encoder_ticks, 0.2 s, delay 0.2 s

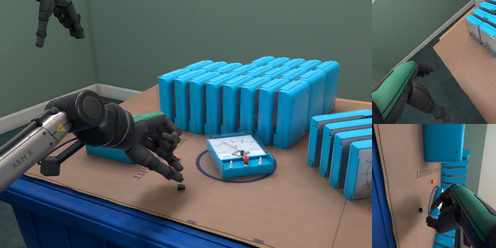R joints -23 37 37 139 31 -48 -34, 460 -432 660, 39 -59 -71, 84 55 0, 8, tips 15 30 124, 16 63 125, 6 44 73, -10 40 65, -21 39 59. L joints 83 3 -42 102 19 -115 48, 595 -17 830, 0 0 -100, -100 0 0, 96, tips 15 12 123, 21 -106 124, 4 -106 125, -13 -107 122, -28 -104 102. Torso joints 55. Camera -17 -780 992, 76 52 -39, 55 -83 -3
1781,2472,2466,3635,2400,1503,1663,8,15,30,124,16,63,125,6,44,73,-10,40,65,-21,39,59,2998,2086,1570,3209,2265,734,2590,96,15,12,123,21,-106,124,4,-106,125,-13,-107,122,-28,-104,102,55

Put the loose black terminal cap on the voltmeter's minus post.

1772,2471,2465,3636,2397,1512,1655,11,15,29,125,16,65,126,6,44,74,-10,40,66,-21,39,60,2998,2087,1570,3209,2265,735,2590,96,15,12,123,21,-106,124,4,-106,125,-13,-107,122,-28,-104,102,55
